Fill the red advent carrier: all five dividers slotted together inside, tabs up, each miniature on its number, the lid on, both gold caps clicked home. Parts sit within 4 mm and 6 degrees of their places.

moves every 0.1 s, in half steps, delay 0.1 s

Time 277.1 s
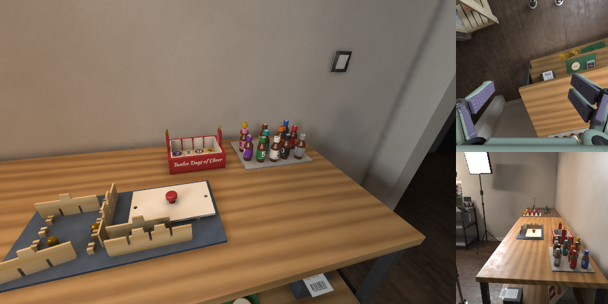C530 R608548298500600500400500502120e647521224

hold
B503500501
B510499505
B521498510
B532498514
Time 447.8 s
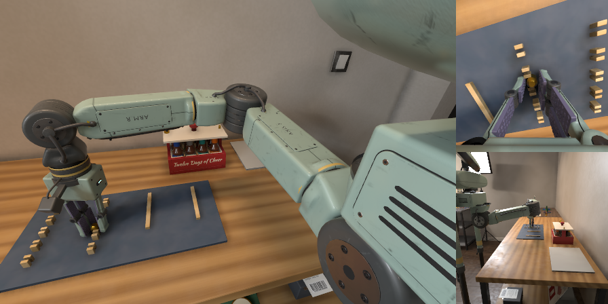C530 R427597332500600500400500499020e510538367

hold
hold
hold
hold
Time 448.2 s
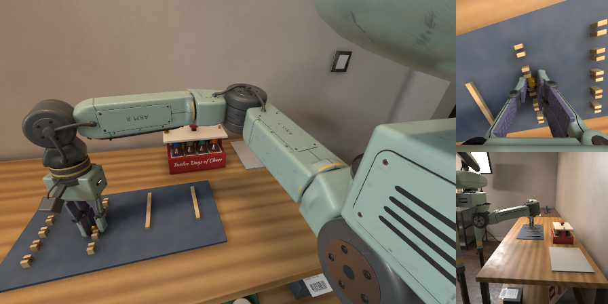C530 R427597332500600500400500499017e510538367

R500482500
R502450501
R515430520
R541434550
R562448573
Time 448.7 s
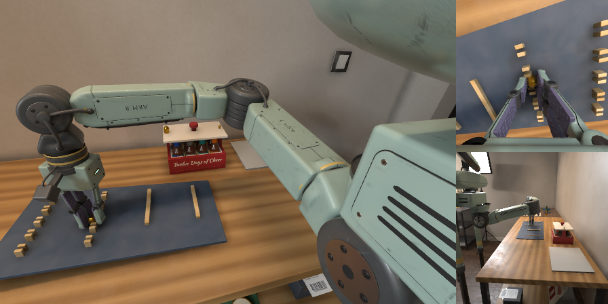C530 R428589334500600500400500498017e512534367

R569456583
R569460583500500500500
R571462584
R571466584
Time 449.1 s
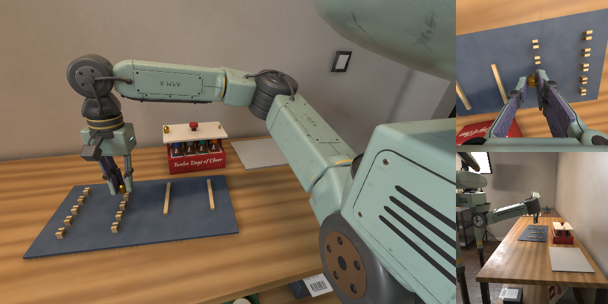C530 R442579350499600500400499499017e529531372

R568466582
R569464583
R571462584
R571462584
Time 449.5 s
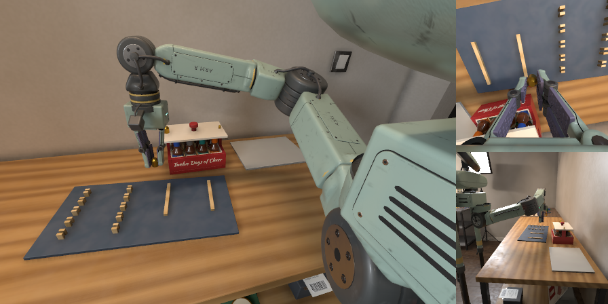C530 R456571368499600500400499499017e545529373

R568466582
R567468587
R566472588e546472485
R566476591e540470484
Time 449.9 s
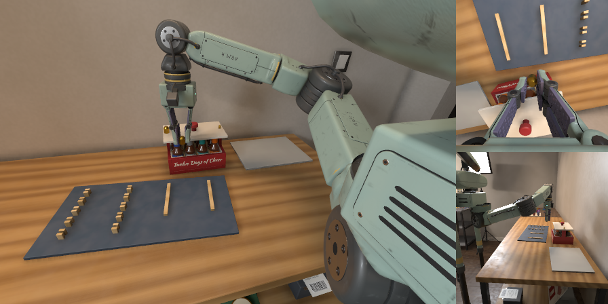C530 R471564386499600499400499499017e557528373

R565482593e531486490
R563490596
R561494599
R555498590
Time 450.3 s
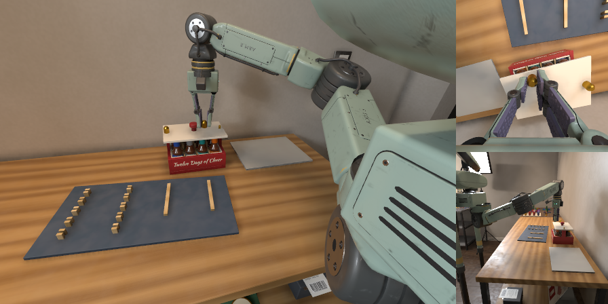C530 R485560405499600499400499499017e564525370

R543500572
R527500550
R511500522
hold
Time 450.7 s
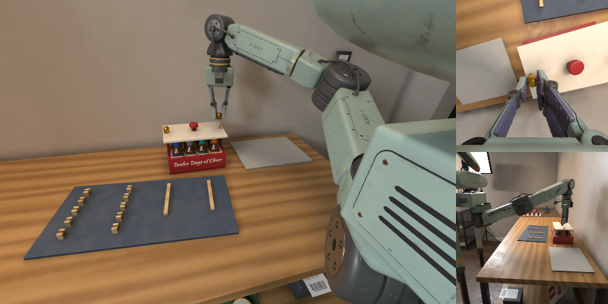C530 R495559421500600499400500499017e564526371

hold
hold
hold
R498518499
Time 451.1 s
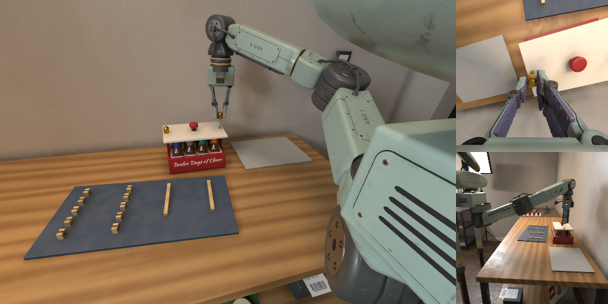C530 R495559422500600500400500499017e564526371

R498534499
R499538502
R499528502
R500524500
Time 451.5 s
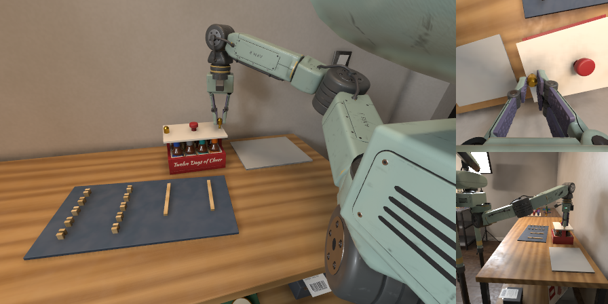C530 R495565422500600500400500499017e566528371

R500522500
R500516500
hold
hold
R500514500
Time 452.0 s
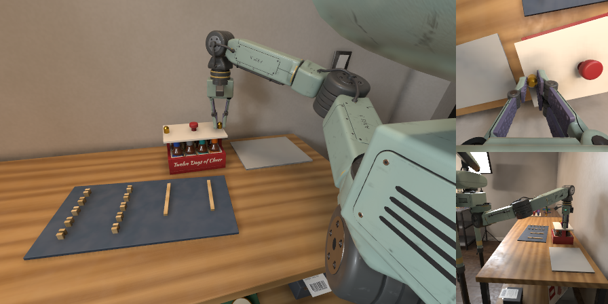C530 R495568422500600500400500499017e567530372

R500522500
R500522500
hold
R499516502
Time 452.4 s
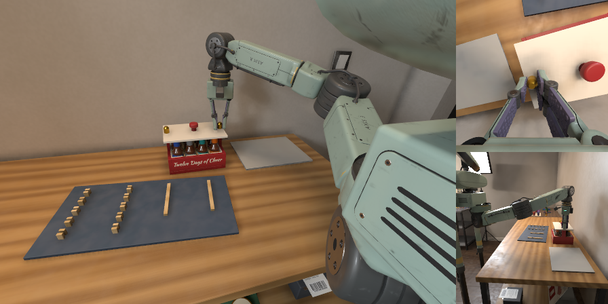C530 R495570422500600500400500499016e567531372

hold
R499514502
R499506502
R499500502
R499498502
hold
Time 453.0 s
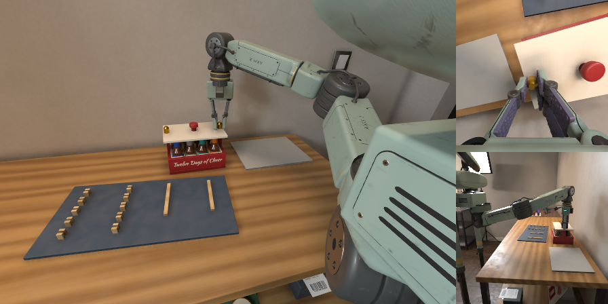C530 R495569422500600500400500499016e567531372

hold
R499498502500500500540
R499498502500500500540
R499498502500500500540
R500500500500500500540
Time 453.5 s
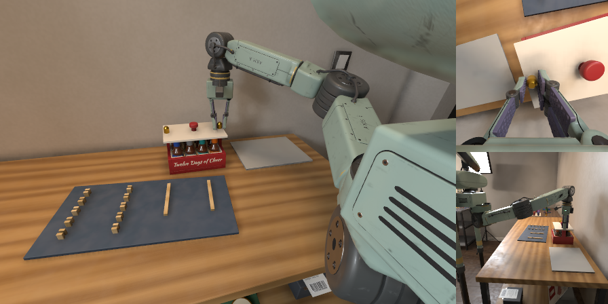C530 R495569422500600500400500499023e566531372

R500500500500500500537
hold
hold
hold
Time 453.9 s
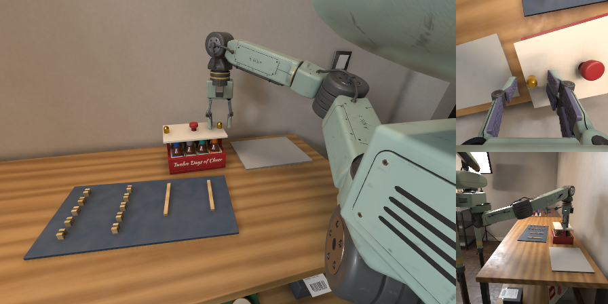C530 R495569422500600500400500499058e566531372

hold
hold
R504484491
R511456473
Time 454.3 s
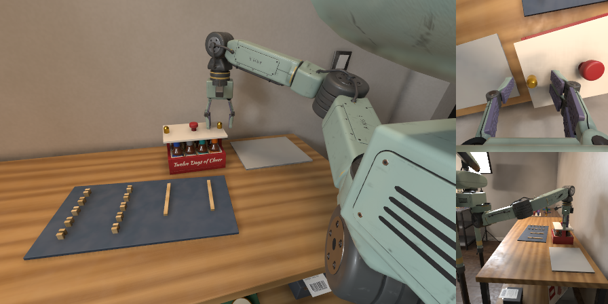C530 R495569422500600499400500499064e566531372

R519438447
R527436424
R532440410
R534442407
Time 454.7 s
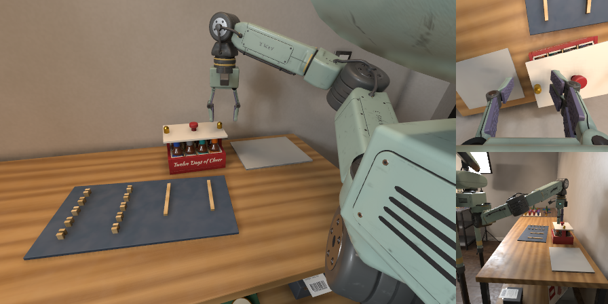C530 R499557410500600500400500499064e573525368

R531446415
R526454426
R516472451
R507488478
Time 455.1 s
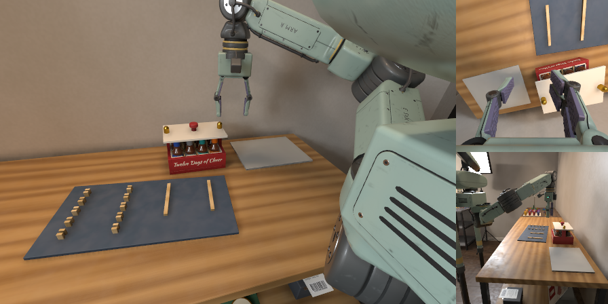C530 R505546393500600501400500499064e583519362

hold
hold
hold
R486512534500500500460
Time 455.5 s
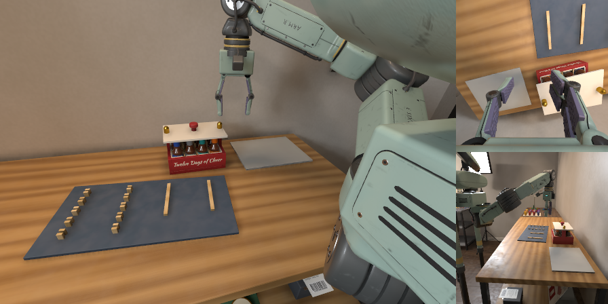C530 R506546391500600500400500499064e584518361

R472522570500500500460
R460532591500500500460
R458532597500500500460
R462530588502500501460
